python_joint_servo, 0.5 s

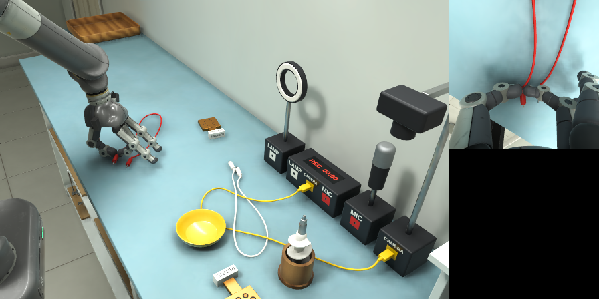R joints -87 31 -35 111 1 49 62, 354 414 14, 12 -6 -99, 87 -47 14, 0, tips 0 -15 157, 30 108 169, 0 8 160, -30 114 166. Torso joints 621. Base. Camera 317 -575 689, 28 77 -57, 94 -34 0
arm.servo_j([-1.521, 0.549, -0.603, 1.936, 0.017, 0.863, 1.082])
arm.gripper.move(0.000)
arm.move_thumb(0.000, -0.015, 0.157)
arm.move_index(0.030, 0.108, 0.169)
arm.move_middle(0.000, 0.008, 0.160)
arm.move_ring(-0.030, 0.114, 0.166)
torso.move(0.621)
base.move(0.000, 0.000, 0.000)

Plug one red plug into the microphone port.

arm.servo_j([-1.389, 0.411, -0.564, 1.978, -0.103, 0.882, 0.712])
arm.move_thumb(0.000, -0.010, 0.155)
arm.move_index(0.030, 0.097, 0.175)
arm.move_middle(0.000, 0.000, 0.155)
arm.move_ring(-0.030, 0.104, 0.172)
base.move(0.000, 0.000, 0.001)
